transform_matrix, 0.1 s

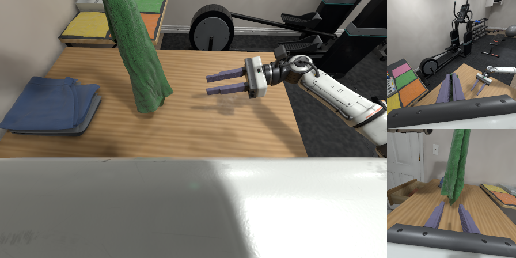R 491 -57 954, 4 96 -28, 100 -3 2, 45. L 502 149 1371, 63 -57 -52, -67 -74 0, 7. Base. Head 0 63. Camera 133 0 1324, 45 0 -89, 0 -100 0
right matrix: -0.010 0.999 0.037 0.491 0.277 -0.033 0.960 -0.057 0.961 0.020 -0.277 0.954; gripper: 0.045
left matrix: 0.382 -0.673 0.633 0.502 -0.354 -0.739 -0.573 0.149 0.854 -0.005 -0.520 1.371; gripper: 0.007
base: 0.000 0.000 0.000
head: -0.001 1.099

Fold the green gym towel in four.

right matrix: 0.003 0.999 0.037 0.490 0.254 -0.037 0.967 -0.045 0.967 0.006 -0.254 0.950; gripper: 0.043
left matrix: 0.373 -0.707 0.601 0.496 -0.371 -0.708 -0.601 0.152 0.851 0.001 -0.526 1.373; gripper: 0.006
head: -0.001 1.098
